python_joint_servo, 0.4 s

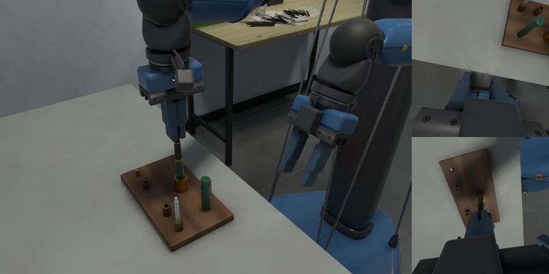R joints -23 26 76 0 -102 119, 549 -17 152, 0 0 -100, -99 11 0, 5. L joints -14 -17 114 -6 -73 13, 414 153 99, 41 -1 -91, -3 -100 0, 36. Torso joints 753. Base. Camera 806 441 473, -48 -69 -54, -81 59 -3
right.servo_j([-0.401, 0.453, 1.322, 0.001, -1.778, 2.083])
right.gripper.move(0.005)
left.servo_j([-0.248, -0.296, 1.991, -0.098, -1.279, 0.226])
left.gripper.move(0.036)
torso.move(0.753)
base.move(0.000, 0.000, 0.000)

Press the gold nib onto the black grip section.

right.servo_j([-0.399, 0.452, 1.293, 0.001, -1.748, 2.082])
right.gripper.move(0.000)
left.servo_j([-0.247, -0.292, 1.987, -0.097, -1.281, 0.225])
